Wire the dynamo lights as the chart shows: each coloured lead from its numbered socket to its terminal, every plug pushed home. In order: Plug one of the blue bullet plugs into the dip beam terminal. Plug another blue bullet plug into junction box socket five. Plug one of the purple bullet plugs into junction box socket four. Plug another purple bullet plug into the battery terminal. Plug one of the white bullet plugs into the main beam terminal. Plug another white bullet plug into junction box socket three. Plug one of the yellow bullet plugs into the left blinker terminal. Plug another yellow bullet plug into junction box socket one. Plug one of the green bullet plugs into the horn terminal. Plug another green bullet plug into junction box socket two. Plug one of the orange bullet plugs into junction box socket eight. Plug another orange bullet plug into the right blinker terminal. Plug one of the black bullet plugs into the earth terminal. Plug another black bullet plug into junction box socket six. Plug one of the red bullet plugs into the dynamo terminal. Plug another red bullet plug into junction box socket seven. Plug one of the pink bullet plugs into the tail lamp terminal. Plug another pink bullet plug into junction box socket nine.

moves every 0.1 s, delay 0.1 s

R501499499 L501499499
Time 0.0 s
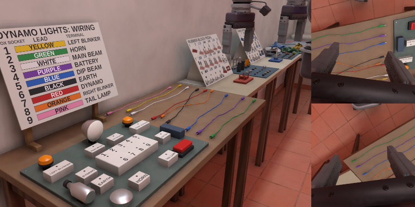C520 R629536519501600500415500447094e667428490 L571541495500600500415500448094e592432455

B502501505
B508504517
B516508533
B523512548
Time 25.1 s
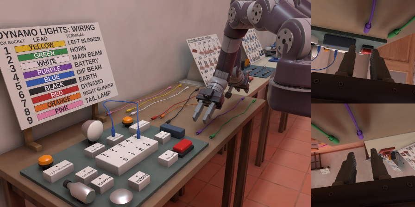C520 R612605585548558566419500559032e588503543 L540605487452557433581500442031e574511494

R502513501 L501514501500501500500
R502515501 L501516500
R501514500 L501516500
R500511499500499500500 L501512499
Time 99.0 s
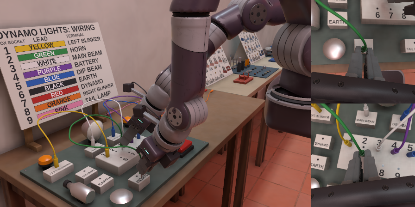C520 R477598432445582516528500596010e560507440 L490599399460582542572500569010e523483377

hold
hold
hold
hold
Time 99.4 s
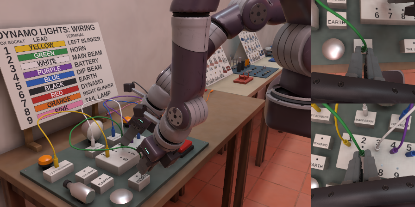C520 R477599433445582516528500596010e560507440 L491599400460582542572500569010e523483377

hold
hold
hold
hold
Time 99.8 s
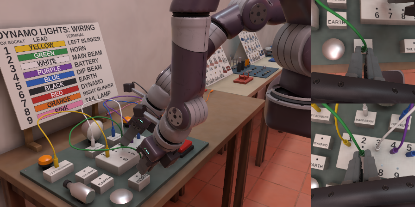C520 R477598433445582516528500596010e560507440 L491599400460582542572500569010e523483377

hold
R501499500 L501499501
R496498501 L498499505
R492498503500500501500 L494499508
R490500504500500502500 L493500508
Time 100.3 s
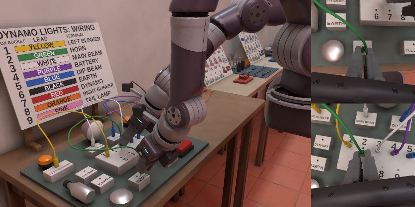C520 R475598433445582516528500596010e559508440 L489599402461582542572500569010e522483379

R491501504 L494500508
R495501502 L497501504
R500502500 L500502501
R501503499 L502503500
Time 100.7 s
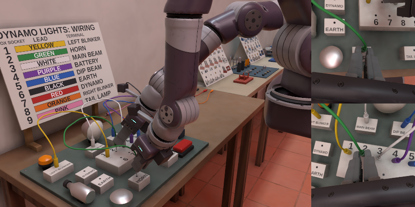C520 R472600434444581516528500596010e558511441 L487600404460582542572500569010e521484381

R502504499 L502504500499500500500
R502504500 L501505500
R501504501 L501504501
R502504501 L501503500
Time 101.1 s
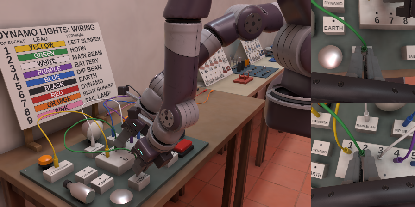C520 R472602434444581516528501596010e558513441 L487602404460582541572500569010e521486381

hold
hold
hold
hold
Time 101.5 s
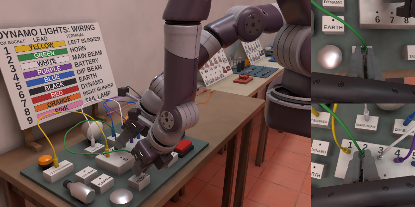C520 R472602434443581516528501596010e558513441 L487602404461582541572500569010e520487381

R502503500 L501503500
R502507500 L501506500
R502509501 L501508500
R501510501 L501510500
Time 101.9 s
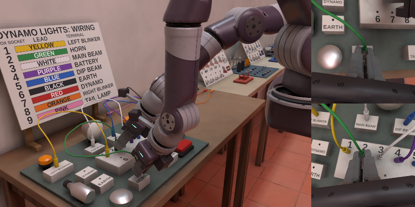C520 R472603434443580516528501596010e558515441 L487604403459581542572501569010e520488380

R501510501
hold
R502506501500500499500
hold
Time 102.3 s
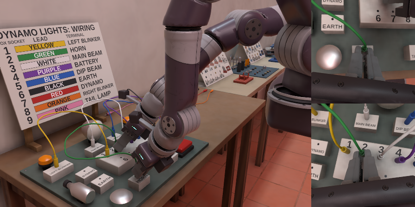C520 R472604434442580517528500596010e558516441 L487604403459581542573500569010e519489380

hold
R502502501 L501501501
R502498501 L501498500
R502497501 L501497500
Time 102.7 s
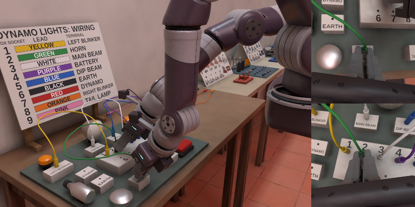C520 R472604434444581516528500596010e558515441 L487604403461582542573500569010e520488380

hold
hold
R502497500500500500514 L502497500500500501514
R502497500500500500513 L502497500500500501512
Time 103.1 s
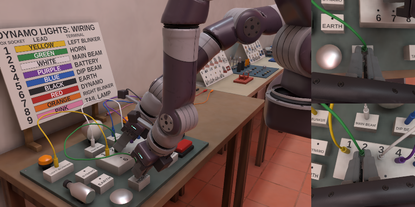C520 R472604434444581516528500596010e558514441 L487604404461582541573500569024e520488381

hold
hold
hold
hold
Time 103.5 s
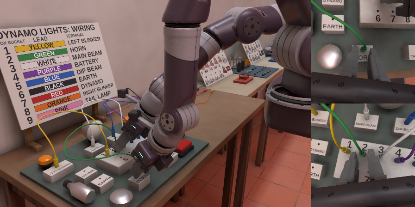C520 R472603434444581516528500596023e558514441 L487603403460582541572500569022e520488381

R505494499 L503494498
R511484498 L508484493
R519473496 L513472488
R525463494 L517461484
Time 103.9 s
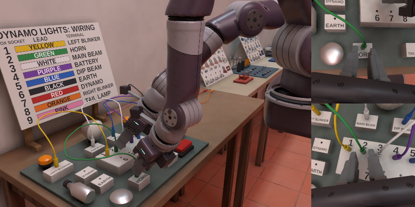C520 R476597433443581516528501596023e560506440 L490597400460582541572501569022e524481378

R528457493 L519456483
R528454493 L518454483
R524455495 L516455484
R521453495 L513453486
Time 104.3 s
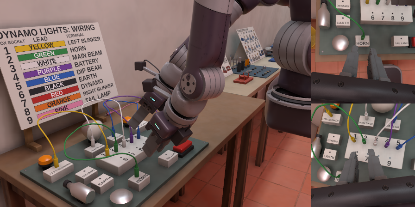C520 R487575429443581516528501596023e569486439 L498575392460582541572501569022e538463375

R516457497 L510458491
R509467499 L506468496
R503478500 L502479499
hold
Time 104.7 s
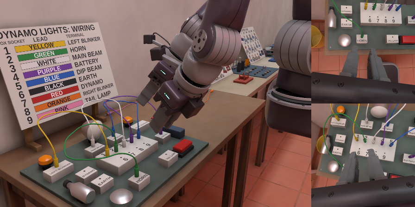C520 R490562429443581516528500596023e575475440 L501563390460582541572501569022e549452377

R501498501 L500498501
hold
hold
B502498500
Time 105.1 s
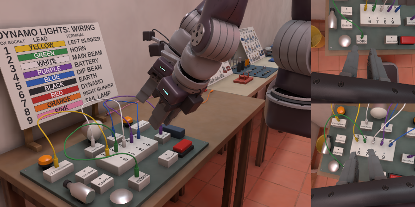C520 R490563429444581516528500596023e575475440 L500563390461582541573500569022e549452377

B508492500
B518483500
R500500504 B527474500
B534467500
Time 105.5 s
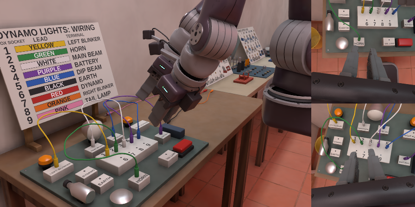C520 R489562440444581516528500596023e574475450 L499563402461582542573500569022e547452387

B539462500
B543459500
B545457500
B544457500
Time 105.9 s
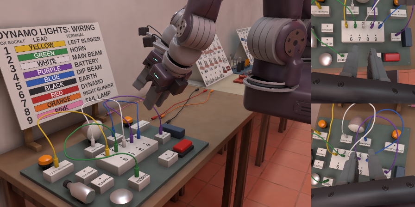C520 R484563467444581516528500596023e570475475 L494563428461582541573500569022e543452412

B542459500
B537464500
B531471500
B523478499
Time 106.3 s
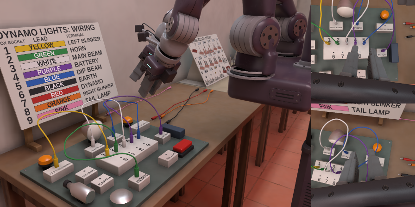C520 R481563487444581516528501596023e566475498 L491563448461582541573500569022e539452434

B513487500
hold
hold
hold
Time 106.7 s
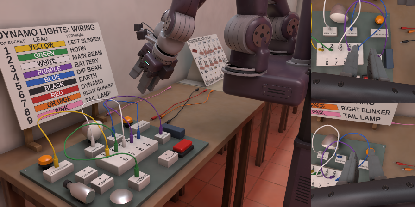C520 R481563490444581516528500596023e566475502 L491563452461582541573500569022e539452439

hold
hold
hold
hold
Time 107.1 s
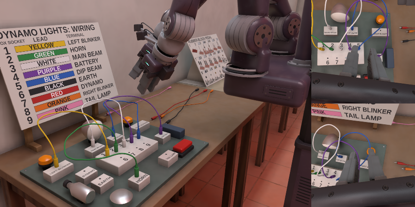C520 R481563491444581516528500596023e565475502 L490563452461582541573500569022e539452439

hold
R512500514501502498497 L500499509499504501500
R524501530503503495507 L498498520498509501500
R531501541505503492500 L498498527497511502500
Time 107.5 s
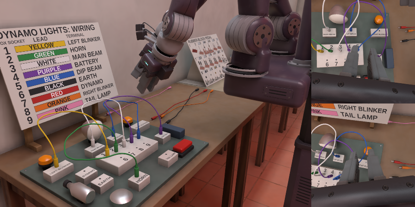C520 R485563496447582519530498595020e567472505 L490563456463583542577502564022e538452441

R535502546507503491500 L499498529495513503500
R536503546508501490500 L500499529493514503500
R536503545509500490500 L501500527491514504500
R536504547511499488500 L502501527489514505500
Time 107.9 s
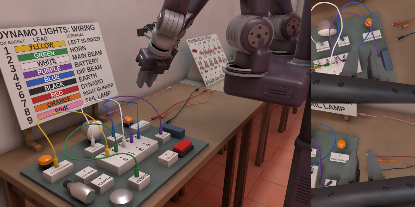C520 R502564518460587530529481594020e572466512 L489563470468586539589513544022e538451448

R537504547512497487500 L503502526488514506500
R537504547513495486500 L504503526486515506500
R538505547513494485500 L505503526485516506500
R537506546512493484500 L506504525484515506500
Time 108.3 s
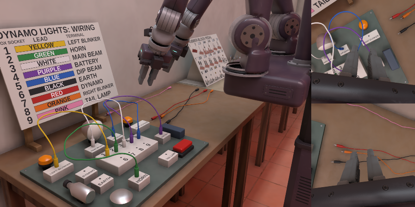C520 R517566538475587543515460590020e575462518 L490565481467591527594528518022e541452456

R537506546512493484500 L506504524484515506500
R538507547512493483500 L506505524484515506500
R537508546511493482500 L507507523483514505500
R538509545509494481500 L508507524482514505500
